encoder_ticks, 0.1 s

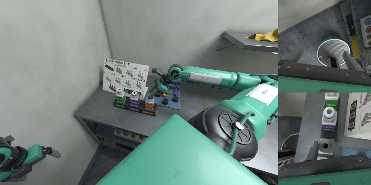R joints 102 104 -106 133 -82 57 -24, 405 -390 192, 36 43 -83, 76 -65 -1, 35. L joints 53 53 -59 129 73 -103 68, 437 232 119, 0 0 -100, 0 -100 0, 110. Torso joints 677. Base. Head -40 44. Camera 117 -53 631, 55 -46 -70, -64 -77 0
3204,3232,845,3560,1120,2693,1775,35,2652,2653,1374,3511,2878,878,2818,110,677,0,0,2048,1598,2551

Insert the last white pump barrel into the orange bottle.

3203,3230,812,3559,1097,2668,1777,30,2651,2653,1373,3511,2877,879,2818,110,677,0,0,2048,1598,2551
